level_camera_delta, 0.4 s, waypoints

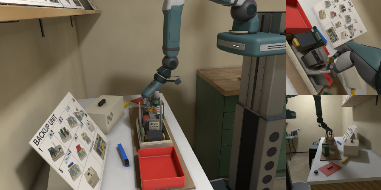R 15 444 1015, -2 99 13, -91 4 -42, 7, tips 20 32 124, 15 64 126, 7 45 63. Camera 587, -2 35 94, 100 5 0

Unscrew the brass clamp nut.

R501499498502497501493t493532485i507465483m500500500
